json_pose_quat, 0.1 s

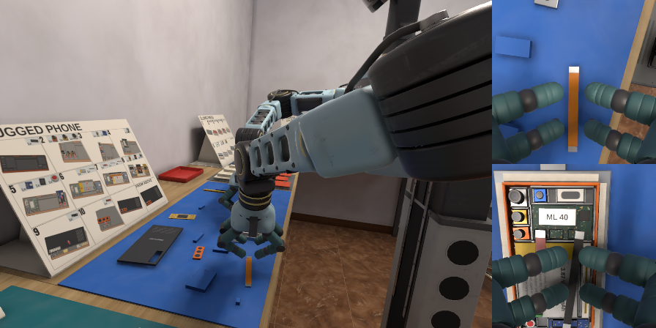R 387 15 20, 0 25 -97, 100 0 0, 7, tips 19 -12 109, 19 11 109, -19 12 109, -19 -13 109. L 322 203 30, 6 -30 -95, -98 -20 0, 15, tips 19 15 109, 19 -15 109, -19 -16 109, -19 16 109. Base. Camera 238 708 326, 20 -96 -21, -97 -21 6
{"right": {"position": [0.387, 0.015, 0.020], "rotation": [0.091, -0.702, -0.700, -0.091], "gripper": 0.007, "thumb": [0.019, -0.012, 0.109], "index": [0.019, 0.011, 0.109], "middle": [-0.019, 0.012, 0.109], "ring": [-0.019, -0.013, 0.109]}, "left": {"position": [0.322, 0.203, 0.030], "rotation": [0.096, 0.764, -0.627, 0.119], "gripper": 0.015, "thumb": [0.019, 0.015, 0.109], "index": [0.019, -0.015, 0.109], "middle": [-0.019, -0.016, 0.109], "ring": [-0.019, 0.016, 0.109]}, "base": [0.000, 0.000, 0.000]}

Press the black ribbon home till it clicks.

{"right": {"position": [0.386, 0.003, 0.019], "rotation": [0.036, -0.710, -0.702, -0.037], "index": [0.019, 0.012, 0.109], "ring": [-0.019, -0.012, 0.109]}, "left": {"position": [0.323, 0.203, 0.030], "thumb": [0.019, 0.016, 0.109], "index": [0.019, -0.016, 0.109], "ring": [-0.019, 0.016, 0.108]}}
